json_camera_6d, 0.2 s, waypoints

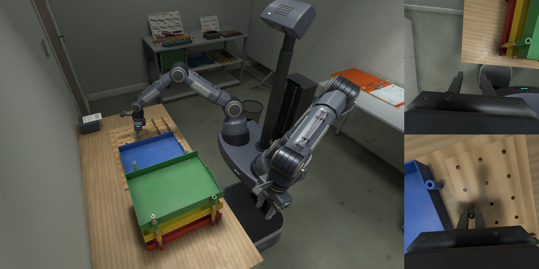R -401 0 1429, -17 77 61, -24 -63 74, 13. L 211 256 774, -13 80 59, -44 -58 68, 40. Base. Camera 977, 0 -76 -65
{"right": {"position": [-0.401, 0.000, 1.429], "rotation": [-0.956, 0.022, -0.294, -0.241, -0.633, 0.735], "gripper": 0.013}, "left": {"position": [0.211, 0.256, 0.774], "rotation": [-0.887, 0.174, -0.428, -0.443, -0.581, 0.683], "gripper": 0.040}, "base": [0.000, 0.000, 0.000]}

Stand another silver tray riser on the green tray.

{"right": {"position": [-0.401, -0.008, 1.421], "rotation": [-0.955, 0.022, -0.295, -0.241, -0.633, 0.735], "gripper": 0.000}, "left": {"position": [0.211, 0.256, 0.774], "rotation": [-0.887, 0.174, -0.428, -0.443, -0.581, 0.683], "gripper": 0.040}, "base": [0.000, 0.000, 0.000]}
